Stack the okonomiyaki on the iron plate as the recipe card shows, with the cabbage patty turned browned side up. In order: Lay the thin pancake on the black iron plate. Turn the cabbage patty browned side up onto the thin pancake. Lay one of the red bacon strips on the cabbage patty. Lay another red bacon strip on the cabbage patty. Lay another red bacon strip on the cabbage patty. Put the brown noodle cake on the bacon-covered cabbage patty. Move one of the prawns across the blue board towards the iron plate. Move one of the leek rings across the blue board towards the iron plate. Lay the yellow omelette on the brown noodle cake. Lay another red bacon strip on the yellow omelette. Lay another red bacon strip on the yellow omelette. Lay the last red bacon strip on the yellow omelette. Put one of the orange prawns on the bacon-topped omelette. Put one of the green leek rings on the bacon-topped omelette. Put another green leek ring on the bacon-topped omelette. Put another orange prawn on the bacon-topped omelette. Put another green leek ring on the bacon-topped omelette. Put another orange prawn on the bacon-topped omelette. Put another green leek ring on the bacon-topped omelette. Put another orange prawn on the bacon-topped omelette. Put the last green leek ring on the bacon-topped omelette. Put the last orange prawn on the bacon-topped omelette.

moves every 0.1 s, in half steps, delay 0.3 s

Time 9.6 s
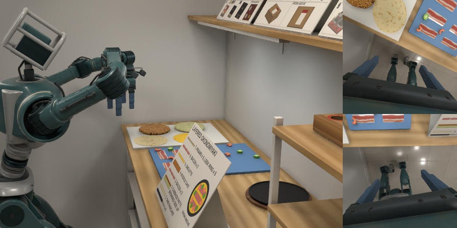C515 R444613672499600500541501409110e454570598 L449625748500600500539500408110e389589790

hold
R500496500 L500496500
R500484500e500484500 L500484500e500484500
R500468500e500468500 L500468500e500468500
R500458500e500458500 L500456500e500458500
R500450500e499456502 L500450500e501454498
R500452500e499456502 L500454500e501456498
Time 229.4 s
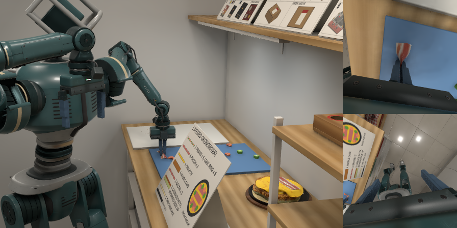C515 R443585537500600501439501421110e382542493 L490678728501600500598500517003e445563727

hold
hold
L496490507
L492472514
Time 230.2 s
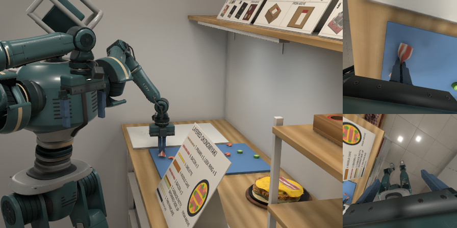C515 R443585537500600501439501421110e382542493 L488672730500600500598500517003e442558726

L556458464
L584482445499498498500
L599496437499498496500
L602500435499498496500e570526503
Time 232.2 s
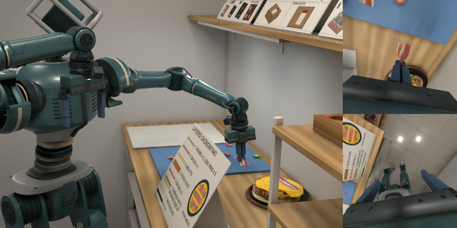C515 R443585537500600501439501421110e382542493 L572658655511599498597490523003e506589699

L565502404500498494500
L561504409
L547518430499500496500
L532530455
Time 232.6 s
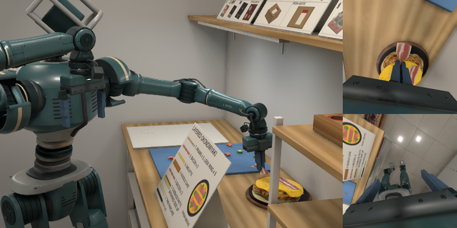C515 R443585537500600501439501421110e382542493 L587658633514599497596488525003e518595676

L516532480
L505526497499498498518
L501514502
L502502501501500498535
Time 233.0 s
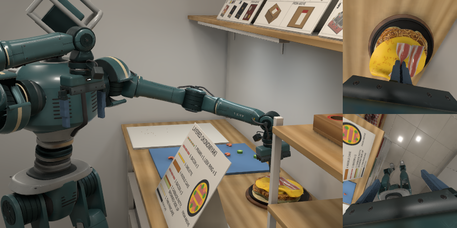C515 R443585537500600501439501421110e382542493 L594663621515599497596486525003e521598659

L500498500
L500496500
hold
hold
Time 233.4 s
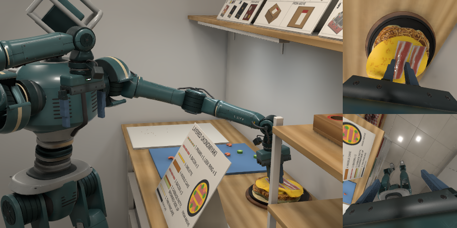C515 R443585537500600501439501421110e382542493 L595665621516599497596485525034e521599659

hold
hold
hold
hold
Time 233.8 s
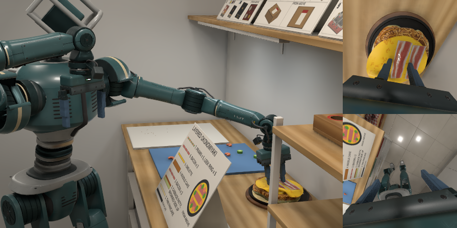C515 R443585537500600501439501421110e382542493 L595665622516599497596485525042e521599659

hold
L494478507
L484460518499500502500
L462470547499502504500
